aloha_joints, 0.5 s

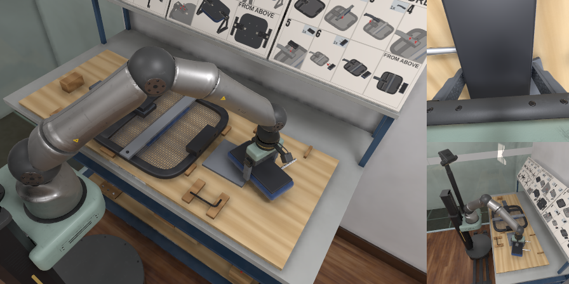R joints 46 46 5 83 -4 51 -111, 482 -412 800, 0 0 -100, -94 33 0, 100. Torso joints 432. Base. Camera -154 -607 1628, 58 34 -74, 55 -83 5
[0.800, 0.803, 0.079, 1.443, -0.073, 0.897, -1.934, 0.90, 0.432, 0.000, 0.000, 0.000]

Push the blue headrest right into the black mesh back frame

[0.883, 0.776, 0.243, 1.520, -0.225, 0.871, -2.464, 0.73, 0.432, 0.000, 0.000, 0.000]
